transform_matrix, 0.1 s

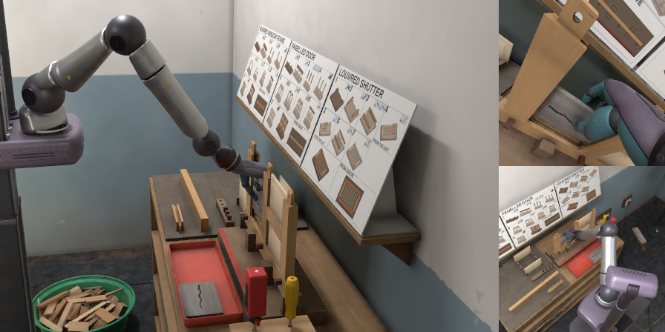R 636 -216 977, 23 -1 -97, 97 -4 23, 10, tips 16 36 124, 23 61 124, 4 61 123, -10 40 66, -21 39 59. Camera 156 -1708 1653, 27 90 -35, 96 -28 3
matrix: 0.040 0.973 0.229 0.636 0.999 -0.039 -0.009 -0.216 0.000 0.229 -0.973 0.977; gripper: 0.010; thumb: 0.016 0.036 0.124; index: 0.023 0.061 0.124; middle: 0.004 0.061 0.123; ring: -0.010 0.040 0.066; little: -0.021 0.039 0.059

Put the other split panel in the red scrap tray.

matrix: 0.032 0.975 0.221 0.636 0.999 -0.030 -0.012 -0.216 -0.005 0.221 -0.975 1.033; gripper: 0.000; thumb: 0.016 0.051 0.119; index: 0.022 0.053 0.121; middle: 0.004 0.054 0.120; ring: -0.011 0.040 0.066
